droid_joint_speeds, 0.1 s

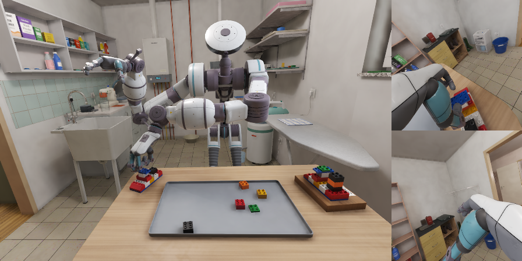R joints 22 59 46 136 -138 78 -99, 567 -548 496, 82 20 -54, 45 -80 39, 119, tips 21 -14 152, 30 130 154, 6 130 155. L joints 101 -7 -91 81 42 -73 76, 665 -394 83, -2 -6 -100, -94 34 0, 26, tips 24 -26 133, 25 -90 135, 9 -55 91. Torso joints 469. Camera 1380 -53 482, -95 -12 -29, -11 99 -5

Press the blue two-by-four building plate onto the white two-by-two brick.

[0.00, 0.00, 0.01, 0.00, 0.00, 0.00, 0.00, 0.00, 0.000, 0.000, 0.000, 0.000, 0.000, 0.000, 0.000, 0.000, 0.000, 0.00, 0.00, 0.00, 0.01, 0.00, -0.01, 0.00, 0.79, 0.000, 0.000, 0.000, 0.000, 0.000, 0.000, 0.000, 0.000, 0.000, 0.000]
